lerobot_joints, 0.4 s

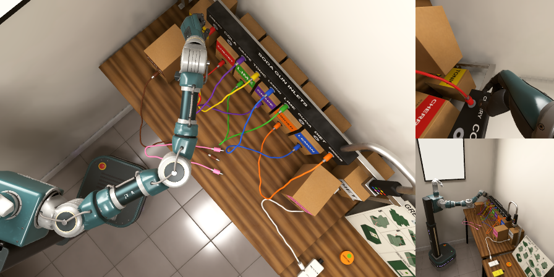R joints 95 48 -81 61 92 -46 -66, 778 -334 319, 63 -35 -69, 49 87 0, 6, tips 14 33 123, 15 65 125, 7 44 72, -10 41 64, -22 39 58. Torso joints 728. Base. Camera 344 -492 1338, 8 2 -100, 33 -94 1
{"j1.pos": 94.8, "j2.pos": 48.4, "j3.pos": -81.3, "j4.pos": 61.1, "j5.pos": 91.7, "j6.pos": -45.9, "j7.pos": -65.8, "grip.pos": 7, "thumb_x.pos": 13.9, "thumb_y.pos": 32.9, "thumb_z.pos": 123.5, "index_x.pos": 15.2, "index_y.pos": 64.8, "index_z.pos": 125.3, "middle_x.pos": 6.6, "middle_y.pos": 43.9, "middle_z.pos": 72.1, "ring_x.pos": -9.6, "ring_y.pos": 41.0, "ring_z.pos": 63.6, "little_x.pos": -21.8, "little_y.pos": 39.2, "little_z.pos": 57.9, "t1.pos": 727.7, "forward.pos": 0.0, "left.pos": 0.0, "turn_left.pos": 0.0}

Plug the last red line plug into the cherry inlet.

{"j1.pos": 96.5, "j2.pos": 49.7, "j3.pos": -83.1, "j4.pos": 66.9, "j5.pos": 88.7, "j6.pos": -46.1, "j7.pos": -59.4, "grip.pos": 16, "thumb_x.pos": 14.9, "thumb_y.pos": 25.9, "thumb_z.pos": 124.5, "index_x.pos": 14.8, "index_y.pos": 69.4, "index_z.pos": 124.9, "middle_x.pos": 6.6, "middle_y.pos": 43.9, "middle_z.pos": 74.1, "ring_x.pos": -9.6, "ring_y.pos": 40.1, "ring_z.pos": 65.3, "little_x.pos": -21.6, "little_y.pos": 39.3, "little_z.pos": 59.0, "t1.pos": 729.6, "forward.pos": -0.1, "left.pos": 0.1, "turn_left.pos": 0.0}
